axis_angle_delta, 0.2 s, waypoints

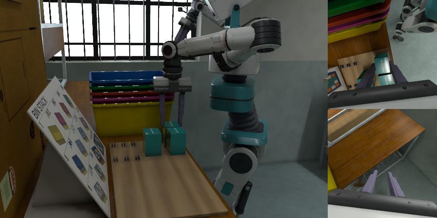R 425 -328 1209, 45 9 -89, -20 -96 -20, 38. L 206 452 991, 0 1 -100, -90 -44 0, 52. Base. Camera -95 1447 1330, 30 -91 -27, -95 -32 2

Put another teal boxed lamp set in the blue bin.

right position: 0.0 0.0 0.0
left position: 0.0 0.0 0.1; rotation: 0.37 -0.65 0.67 0.1; gripper: 4.5
